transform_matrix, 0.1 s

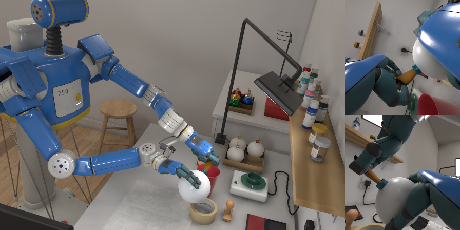R 763 -42 151, 87 5 -50, 44 -55 71, 96, tips 12 -18 120, 20 106 123, 3 105 126. L 780 55 192, 38 40 -83, -92 25 -29, 14, tips 15 -26 106, 17 -67 107, 6 -45 63. Base. Camera 1113 -964 923, -40 79 -46, 86 50 11
right matrix: 0.239 0.439 0.866 0.763 0.833 -0.551 0.049 -0.042 0.499 0.710 -0.497 0.151; gripper: 0.096; thumb: 0.012 -0.018 0.120; index: 0.020 0.106 0.123; middle: 0.003 0.105 0.126
left matrix: -0.093 -0.922 0.376 0.780 -0.879 0.253 0.403 0.055 -0.467 -0.293 -0.835 0.192; gripper: 0.014; thumb: 0.015 -0.026 0.106; index: 0.017 -0.067 0.107; middle: 0.006 -0.045 0.063
base: 0.000 0.000 0.000

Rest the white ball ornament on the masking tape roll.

right matrix: 0.229 0.440 0.868 0.763 0.836 -0.547 0.056 -0.036 0.499 0.713 -0.493 0.154; gripper: 0.094; thumb: 0.016 -0.002 0.123; index: 0.020 0.088 0.128; middle: 0.006 0.092 0.127
left matrix: -0.099 -0.921 0.377 0.780 -0.879 0.259 0.401 0.059 -0.467 -0.291 -0.835 0.197; gripper: 0.000; thumb: 0.018 -0.038 0.101; index: 0.020 -0.052 0.100; middle: 0.006 -0.045 0.062
